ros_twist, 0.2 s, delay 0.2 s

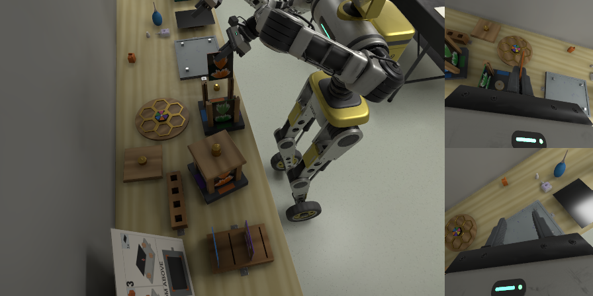R 468 -450 257, 67 -24 -71, -34 -94 0, 54. L 429 -119 277, 77 4 -64, 5 -100 0, 2. Base. Camera 543 707 972, -8 -53 -84, -99 16 -1

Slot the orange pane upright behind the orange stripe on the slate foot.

right_twist: {linear: {x: 0.000, y: 0.000, z: 0.000}, angular: {x: 0.00, y: 0.00, z: 0.00}}
right_gripper: {position: 0.054}
left_twist: {linear: {x: 0.005, y: 0.001, z: -0.003}, angular: {x: 0.00, y: 0.00, z: 0.00}}
left_gripper: {position: 0.000}
cmd_vel: {linear: {x: 0.000, y: 0.000}, angular: {z: 0.00}}
